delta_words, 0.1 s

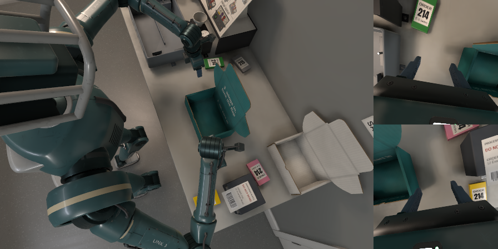R 165 772 163, 27 96 9, 33 0 -94, 72. L 96 772 560, 21 98 8, 32 1 -95, 72. Base. Camera 1682, 6 94 35, 100 -7 0

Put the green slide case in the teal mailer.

R left 26 down 6 near 37 tipaway 0 close 1 L right 14 down 7 away 38 cw 1 B500500500
